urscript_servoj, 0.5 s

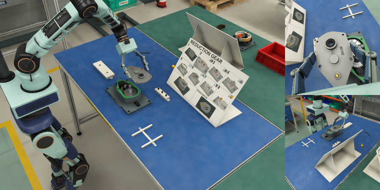R joints 23 49 39 102 -77 78 -35, 530 -148 139, 0 -70 -71, -100 0 0, 104. Torso joints 424. Base. Camera -128 -1152 1057, 42 61 -67, 82 -57 -1
servoj([0.4011, 0.8471, 0.6768, 1.7727, -1.3367, 1.3691, -0.6174])
rq_move(63)
set_torso([0.424])
set_base([0.000, 0.000, 0.0000])

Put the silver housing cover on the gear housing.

servoj([0.4616, 0.7488, 0.7029, 2.0229, -1.3379, 1.3114, -0.4907])
rq_move(80)
set_torso([0.425])
